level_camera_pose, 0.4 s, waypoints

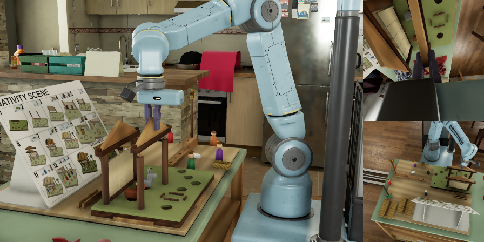R -73 230 1024, 0 100 0, 95 0 -31, 9. Base. Camera 446, 0 21 98, 100 0 0
R482558506500600500595500469009 B500500500

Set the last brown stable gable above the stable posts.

R482559506500600500595500470000
